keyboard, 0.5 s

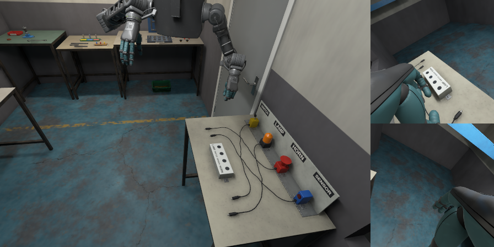R -206 327 811, 0 100 0, -20 0 -98, 96, tips 15 -12 123, 21 106 124, 4 106 125, -13 107 122. L 254 591 914, -19 98 0, 5 1 100, 16, tips 17 -24 106, 17 -68 108, 6 -43 74, -10 -40 66. Base. Camera 1693, 3 66 75, 100 -4 0

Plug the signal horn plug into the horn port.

L> a22 f120 w2 q5 j6 x4 thumb 0 -4 0 index 0 2 -1
